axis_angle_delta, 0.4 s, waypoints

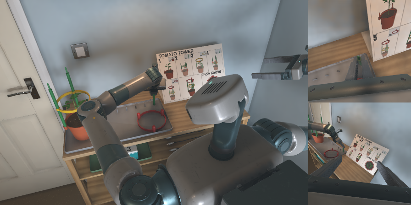R 356 -480 343, 86 34 -37, 39 -92 8, 128. L 733 -116 93, 53 -23 -82, -39 -92 0, 12. Base. Camera -229 316 881, 71 -32 -63, -44 -89 -5

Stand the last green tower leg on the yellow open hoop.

right position: 0.0 0.0 0.0; rotation: -0.66 -0.75 -0.01 0.1
left position: -0.5 1.3 5.0; rotation: -0.98 -0.21 0.05 0.2; gripper: 0.0
base: 0.0 0.0 0.0
